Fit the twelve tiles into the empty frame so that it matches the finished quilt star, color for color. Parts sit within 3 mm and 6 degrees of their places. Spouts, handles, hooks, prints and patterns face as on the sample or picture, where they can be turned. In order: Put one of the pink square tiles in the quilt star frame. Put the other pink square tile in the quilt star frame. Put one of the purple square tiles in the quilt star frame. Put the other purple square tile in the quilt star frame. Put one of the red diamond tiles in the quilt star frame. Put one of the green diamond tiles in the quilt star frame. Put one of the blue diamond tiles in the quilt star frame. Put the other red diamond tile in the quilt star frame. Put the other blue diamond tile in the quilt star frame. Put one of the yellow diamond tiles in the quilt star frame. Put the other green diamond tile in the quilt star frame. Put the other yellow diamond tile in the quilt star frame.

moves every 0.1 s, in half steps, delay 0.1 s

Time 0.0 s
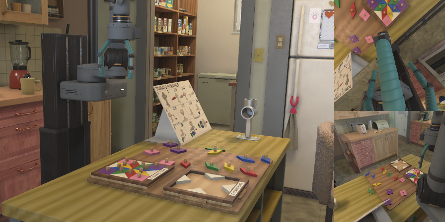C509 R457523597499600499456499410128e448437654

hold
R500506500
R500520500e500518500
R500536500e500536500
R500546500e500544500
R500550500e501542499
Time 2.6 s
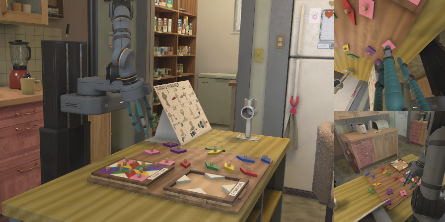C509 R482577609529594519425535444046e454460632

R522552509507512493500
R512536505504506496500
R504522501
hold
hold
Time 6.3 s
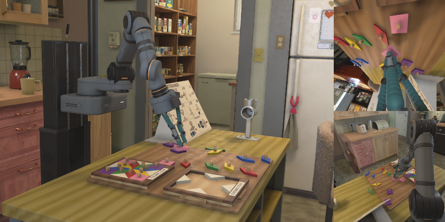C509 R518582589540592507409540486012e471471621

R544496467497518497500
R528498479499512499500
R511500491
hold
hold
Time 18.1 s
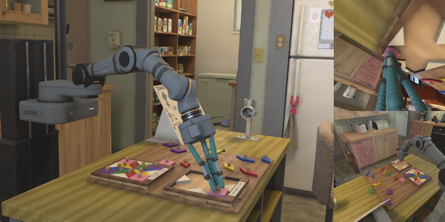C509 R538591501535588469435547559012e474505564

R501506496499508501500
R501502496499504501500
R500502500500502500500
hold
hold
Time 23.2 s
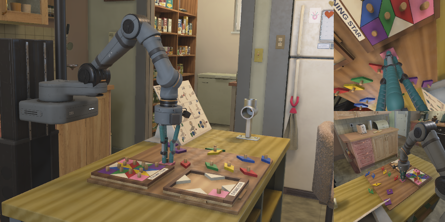C509 R503596575500600500401500516012e472477597

hold
hold
R501488499
R503470497
R512458481500498500500
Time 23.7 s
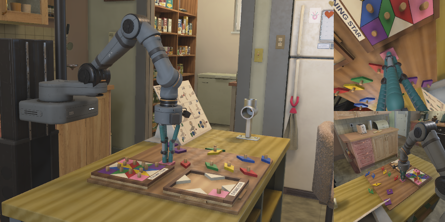C509 R503595575500600500401500516011e472476597

R527456457
R541464435500496500500
R549476423
R554486419501496499500
R554494419501494499500
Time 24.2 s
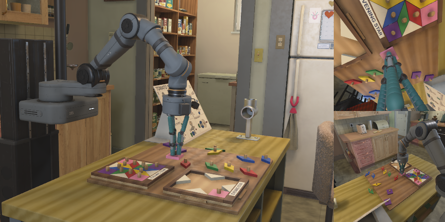C509 R511584562499600500401499514011e472478591

R549502423
R547508429497496497500
R540512439497496497500
R531518455
R519522471500498497500
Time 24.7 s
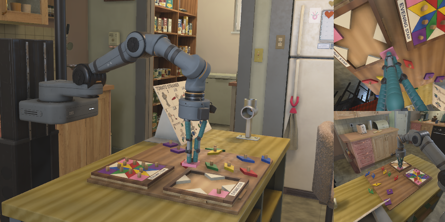C509 R524585542499600500400499510011e479495576

R509522487
R504514498
R500506500
hold
hold
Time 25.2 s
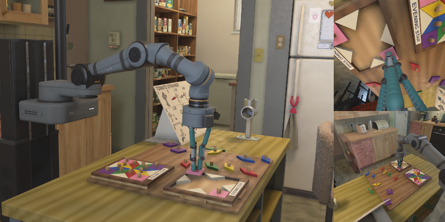C509 R526590539500600500400500509011e480501572

hold
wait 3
R501502501
R501504501
R501506501
R500508500
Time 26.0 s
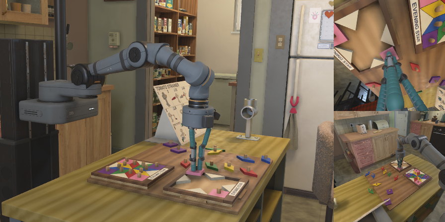C509 R526590539500600500400500509011e481501572

R500510500500504500500
R499510504500510500500
R499508507499514499500
R500506506499514499500
R499506504500510500500
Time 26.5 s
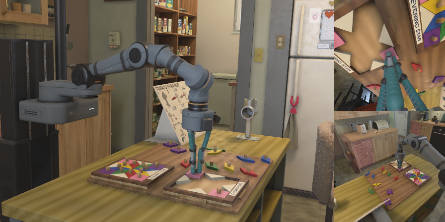C509 R526593539500600500401500515011e481501573

hold
hold
hold
R499500501500500500510
hold
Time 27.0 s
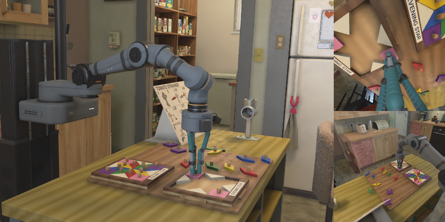C509 R526594540500600500402500519011e481501574

hold
R501500499
R501496499
R500476500
R497456509501496499500
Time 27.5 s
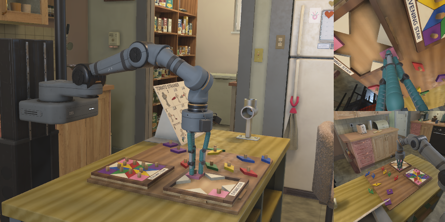C509 R526593540500600500402500519021e481501574

R492452539504484498500
R486462568508474497500
R483476586510468495500
R483486588510466495500
R482492587510466495500
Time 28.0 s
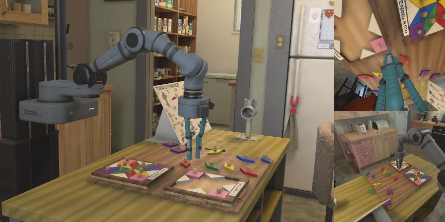C509 R524583553503600505400503502021e477487581

R482496587511464494500
R481498588511464494500
R481500588510466493500
R482500587510466493500
R483500588510466490500
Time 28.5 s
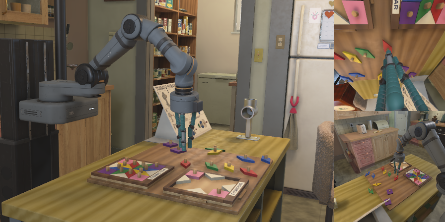C509 R519582577506599515405510470021e473476592

R483502588510466490500
R481504588510466490500
R482504587508466488500
R482504587508466488500
R483504588508468488500
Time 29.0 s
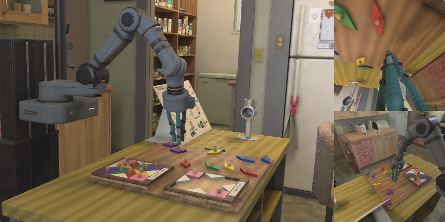C509 R514583601510596524421523443021e470470602

R483506588508468486500
R483508588508466486500
R482508587508466486500
R483510583506470484500
R484510576505474486500
